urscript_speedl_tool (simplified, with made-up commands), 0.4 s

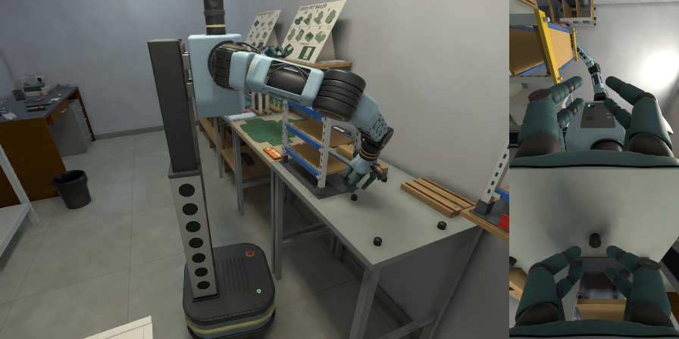R 344 511 822, -9 97 24, -93 1 -36, 33, tips 18 -25 131, 19 25 131, -19 25 131, -19 -25 131. L 103 130 1252, 35 1 -94, -2 -100 -2, 31, tips 19 23 131, 19 -23 131, -19 -23 131, -19 23 130. Base. Camera 1350, -2 47 88, 100 3 0

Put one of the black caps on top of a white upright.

right: speedl(in_tool([-0.002, 0.001, 0.071, 0.00, 0.00, 0.00]), a=5)
right: rq_move(178)
right: set_thumb([0.000, 0.000, 0.000])
right: set_index([0.000, 0.000, 0.000])
right: set_middle([0.000, 0.000, 0.000])
right: set_ring([0.000, 0.000, 0.000])
left: speedl(in_tool([0.001, 0.000, -0.001, 0.00, 0.00, 0.00]), a=5)
left: rq_move(186)
left: set_thumb([0.000, 0.000, 0.000])
left: set_index([0.000, 0.000, 0.000])
left: set_middle([0.000, 0.000, 0.000])
left: set_ring([0.000, 0.000, 0.000])
set_base([0.000, 0.000, 0.000])
